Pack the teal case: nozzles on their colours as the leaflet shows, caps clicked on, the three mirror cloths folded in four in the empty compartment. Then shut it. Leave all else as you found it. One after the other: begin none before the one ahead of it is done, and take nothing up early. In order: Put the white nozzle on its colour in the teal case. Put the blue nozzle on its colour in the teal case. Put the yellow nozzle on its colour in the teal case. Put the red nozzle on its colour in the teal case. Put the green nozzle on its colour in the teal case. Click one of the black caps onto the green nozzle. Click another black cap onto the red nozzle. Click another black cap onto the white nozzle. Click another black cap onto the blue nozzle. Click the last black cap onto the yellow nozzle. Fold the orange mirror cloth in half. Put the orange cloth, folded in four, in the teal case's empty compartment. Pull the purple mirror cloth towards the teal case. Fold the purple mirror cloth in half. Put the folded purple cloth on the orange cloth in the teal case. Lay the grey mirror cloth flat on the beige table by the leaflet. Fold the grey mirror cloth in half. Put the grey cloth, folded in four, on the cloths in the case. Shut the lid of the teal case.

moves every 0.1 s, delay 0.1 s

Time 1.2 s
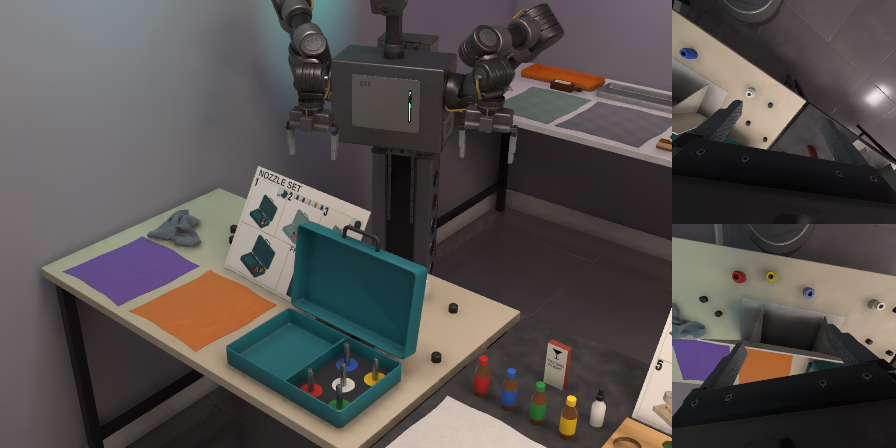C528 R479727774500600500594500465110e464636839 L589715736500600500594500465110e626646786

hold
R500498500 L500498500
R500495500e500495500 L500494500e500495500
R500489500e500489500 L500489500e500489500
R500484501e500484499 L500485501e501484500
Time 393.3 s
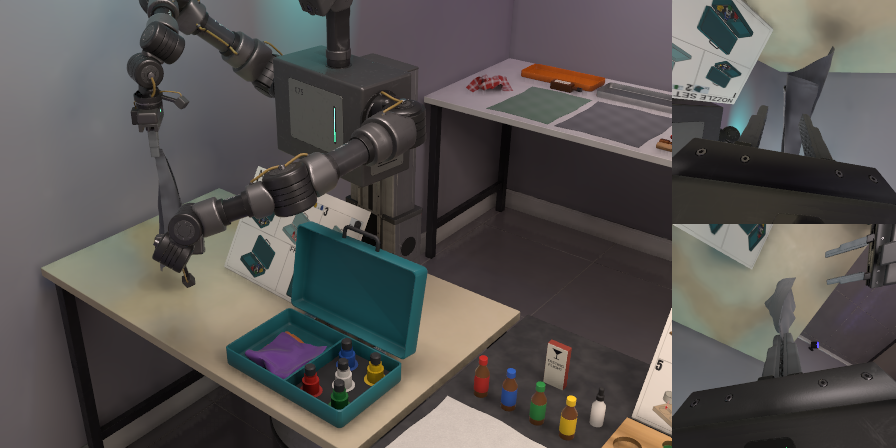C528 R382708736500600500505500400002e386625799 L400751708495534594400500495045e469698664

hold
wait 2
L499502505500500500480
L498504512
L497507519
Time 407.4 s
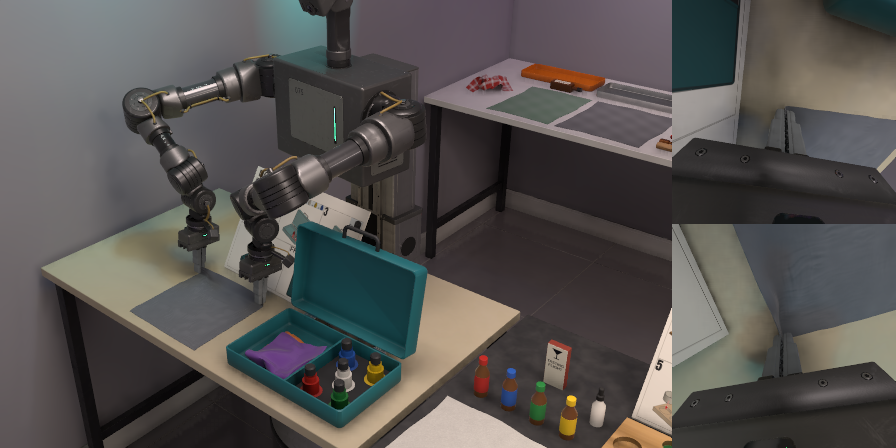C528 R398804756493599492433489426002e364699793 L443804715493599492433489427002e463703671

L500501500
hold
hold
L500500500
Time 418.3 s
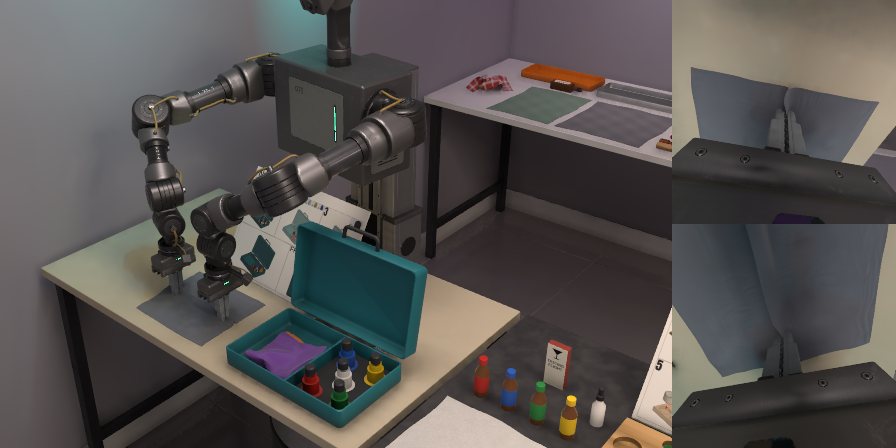C528 R386806730500600500433500426002e372699777 L420806700500600500433500426003e463703672

hold
R500502500
hold
R499503500
L500502499
hold
hold
L500503499
R500502500
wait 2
R500503500 L500502499
hold
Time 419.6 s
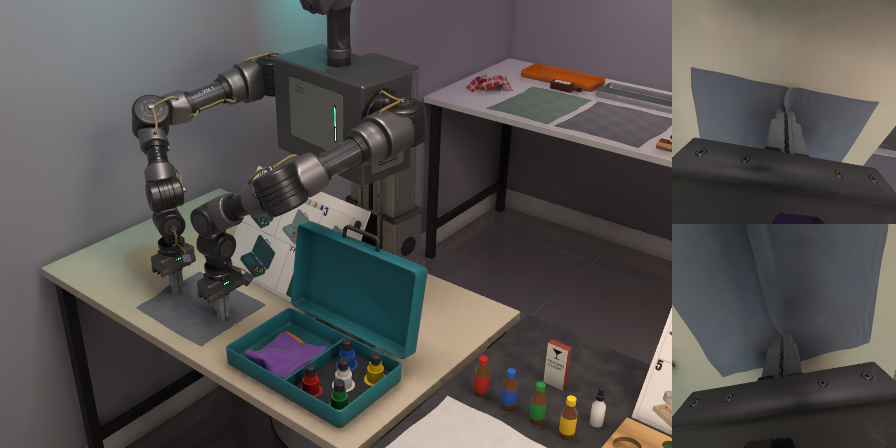C528 R386806730500600500433500426002e372699777 L420806700500600500433500426003e463703672

hold
L500503499
hold
R500502500
hold
R499503500 L500502499
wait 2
R500497501 L500496499
R500490502 L501490499
R501483502 L501483501
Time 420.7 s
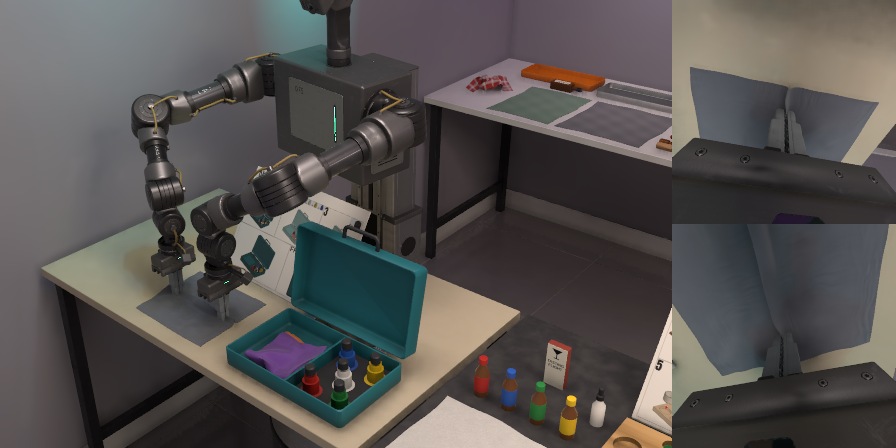C528 R386805731500600500433500426002e372699777 L420805699500600500433500426003e463702672

R503478503501500500500 L503478503
R505474505 L504474505
R505473506 L506473506
R506474508 L506474507
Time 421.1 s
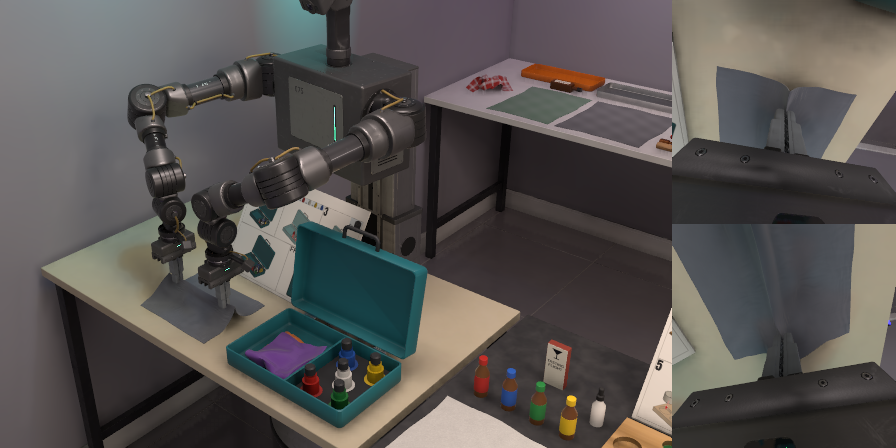C528 R387795732500600500433500426002e370692779 L421795701500600500433500426003e464696669

R507475509 L507475508
R508475509 L508475510
R509475510 L509475510
R509475511 L509475510
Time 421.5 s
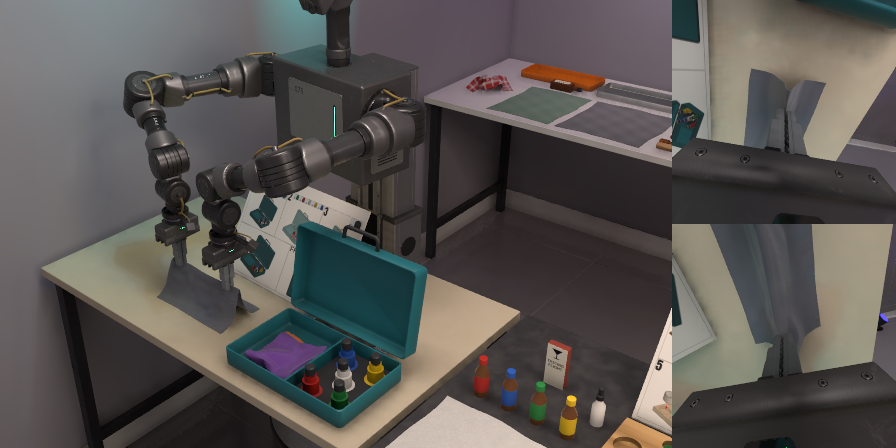C528 R391783736500600500433500426002e368682783 L425783705500600500433500426003e465687667

R510476511 L509476511e500479501
R509481511 L509481511e500483501
R509485510 L509485511e499488503
R507489508 L507489508e499489503
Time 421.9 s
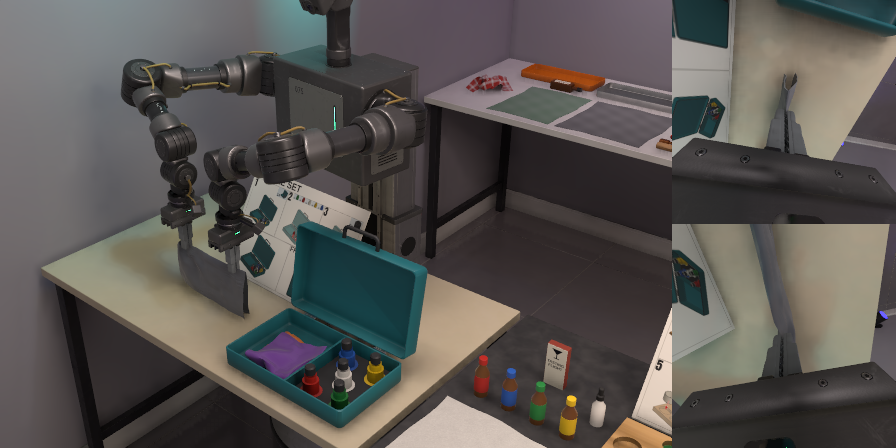C528 R395774741500600500433500426002e367676786 L429774709500600500433500426003e465680667

R505492506 L505492506e499488503
R503496503 L503496503e500494501
hold
hold
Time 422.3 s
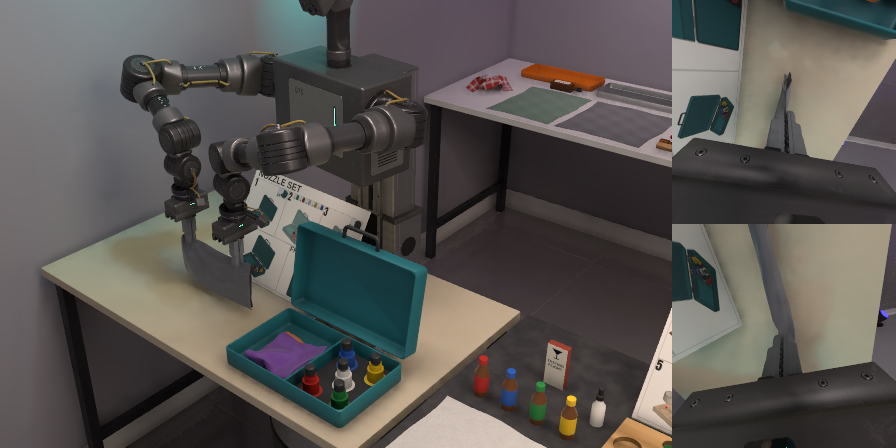C528 R397772742500600500433500426002e367675787 L431772711500600500433500426003e465677668

hold
hold
hold
hold
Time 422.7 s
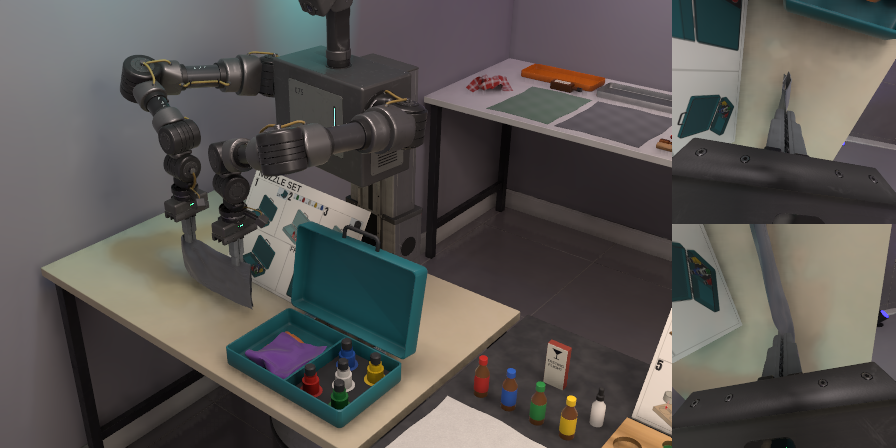C528 R397772742500600500433500426002e367674787 L431772711500600500433500426003e465677668

hold
hold
hold
hold
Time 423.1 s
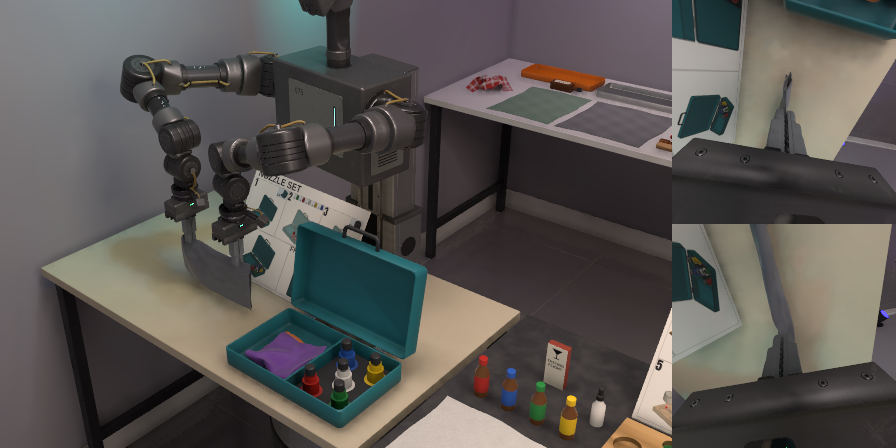C528 R397772742500600500433500426002e367675787 L431772711500600500433500426003e465677668

hold
hold
R502503503 L502502503
R504506504 L504506505
R502509502500500499500 L502509503500500499500
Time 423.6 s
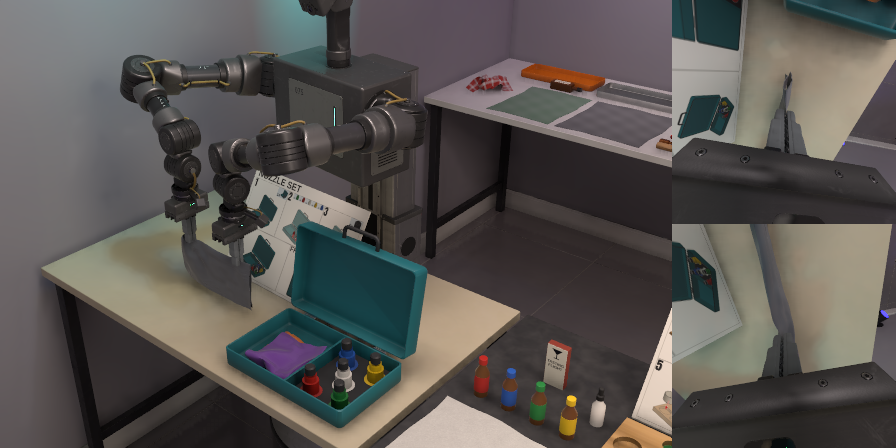C528 R397773743500600500433500426002e367675787 L431773711500600500433500426003e465678668

R499511498 L499511498501499499500
R494511493502500498500 L494511492502499498500
R490510488 L490510488502500498500
R488510486502500498500 L489510487502500498500
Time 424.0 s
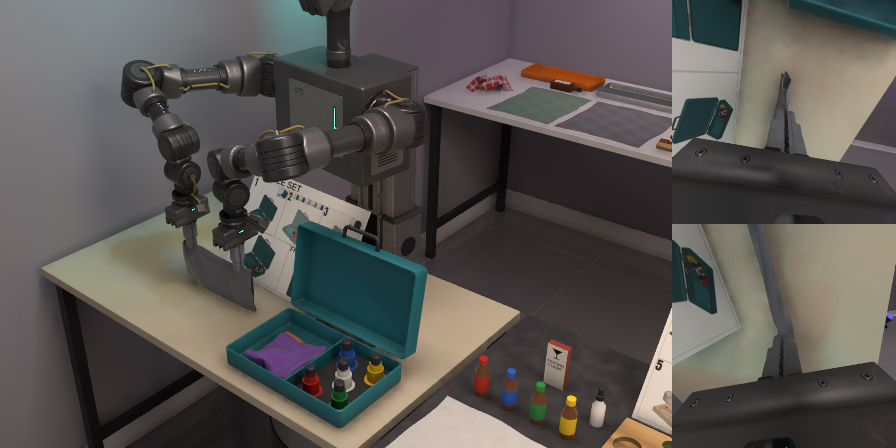C528 R396777742502600502433502426002e367678786 L430777711502600502433502426003e465681668

R489511487502500498500 L489510487502500499500
R490511488502500498500 L489511488502500499500
R490512488502500499500 L490513488502500498500
R491513489502500499500 L491514489502500498500
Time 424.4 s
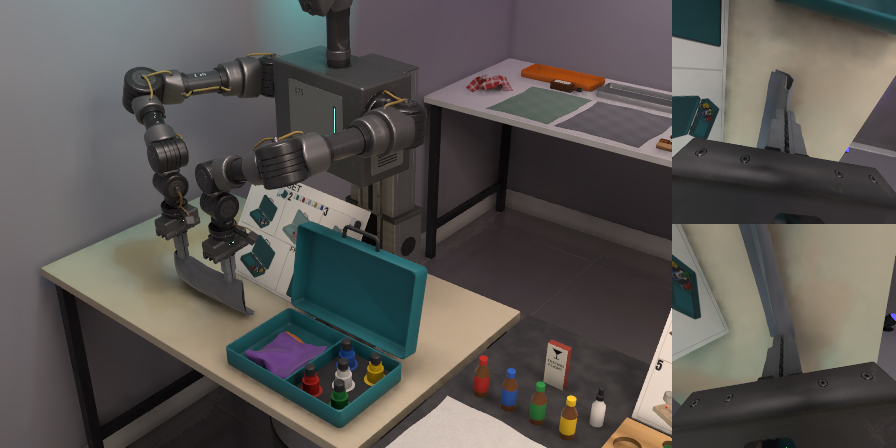C528 R391782736505600505433507426002e368682782 L425782705504600505433506426003e464685668

R490514489502500499500 L490513488502500499500
R491514488501500498500 L490514489502500499500
R491514489501500499500 L491514489501500499500
R491515490501500499500 L492515490501500499500
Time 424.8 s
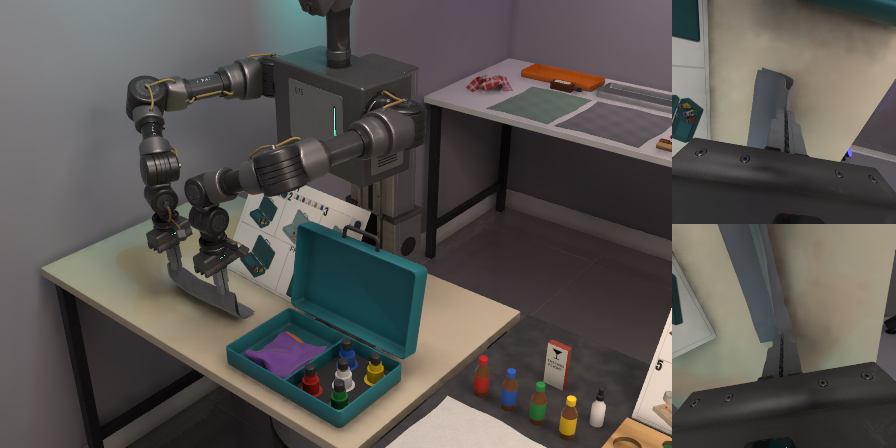C528 R387788731507599508433511426002e371687778 L421788700507599508433511426003e463690669

R492515490501500499500 L492516490501500499500
R492516490501500499500 L491516490501500499500
R491515490501500499500 L491515490501500499500
R491516490501500499500 L492515490
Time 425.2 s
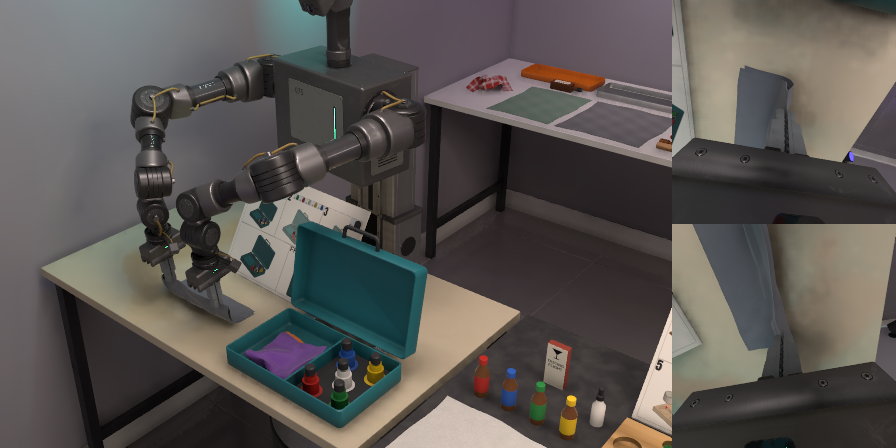C528 R383795727509599510433513427002e375694771 L417795696510599510434514427003e460696673

R491515490 L492515491501500500500
R494514492501500500500 L493515492
R495511493 L494512493500500500500
R495509495 L495509495
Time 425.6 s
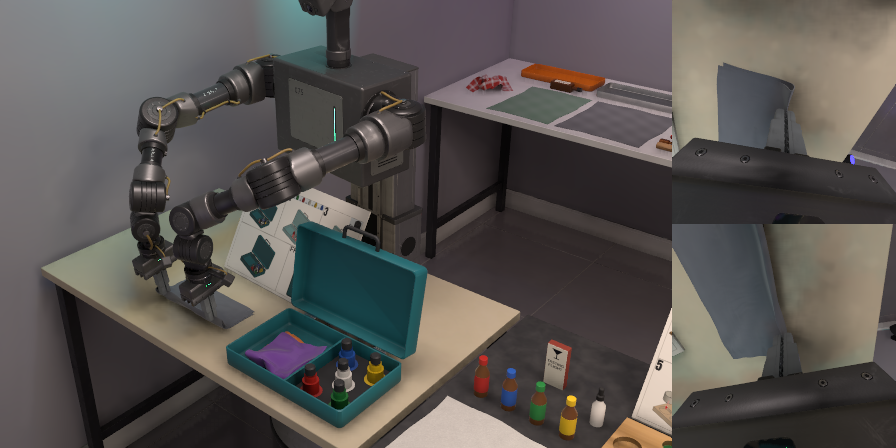C528 R379801723510599511434515427002e379698767 L413801692510599511434515427003e459700676

R497506496 L496506496500500500500
R498503498
hold
hold
